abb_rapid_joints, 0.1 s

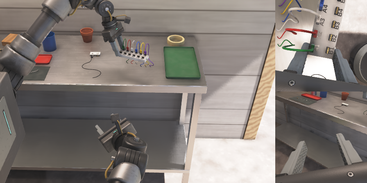R joints 78 8 -79 90 -34 31 -134, 420 183 137, -46 85 -24, 78 52 34, 56. L joints 140 29 113 85 60 33 133, 438 660 150, 31 -13 -94, -39 -92 0, 44. Torso joints 631. Camera 543 -637 896, -1 80 -60, 100 2 0
T_ROB_R: MoveAbsJ [77.8,8.4,-79.3,90.1,-33.9,31.4,-134.2], vmax, fine, tool0;
T_ROB_R: g_MoveTo 55.5;
T_ROB_L: MoveAbsJ [139.6,29.0,112.9,85.5,60.3,33.1,133.3], vmax, fine, tool0;
T_ROB_L: g_MoveTo 44.0;
Set_torso [630.7];

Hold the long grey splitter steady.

T_ROB_R: MoveAbsJ [70.9,7.9,-76.3,91.3,-29.0,27.9,-131.8], vmax, fine, tool0;
T_ROB_L: MoveAbsJ [141.7,24.4,110.6,90.3,64.4,35.9,126.7], vmax, fine, tool0;
T_ROB_L: g_MoveTo 34.1;
